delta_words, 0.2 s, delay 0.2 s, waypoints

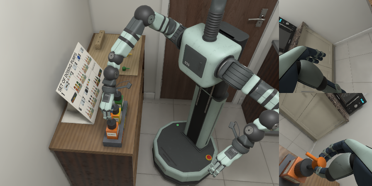R -139 855 662, 1 100 0, -28 0 -96, 19, tips 13 23 104, 20 55 105, 6 55 105, -8 36 47. L 328 875 421, 0 100 -1, 86 1 52, 81, tips 13 10 103, 18 -89 104, 3 -89 105, -11 -90 102. Base. Camera 1067, 0 73 69, 100 0 0

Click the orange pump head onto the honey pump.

R down 9 tipaway 0 close 15t501517495i499492498m500492497r500499501 L right 0 tipaway 0 B500499500
